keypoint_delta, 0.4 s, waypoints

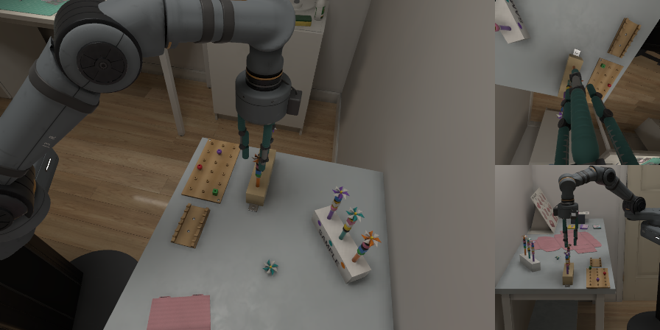R 30 482 435, -1 100 0, -68 0 -74, 42. Base. Camera 647, 1 77 64, 100 -1 0

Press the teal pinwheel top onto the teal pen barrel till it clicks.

R504489474501499499500499500 B500500500
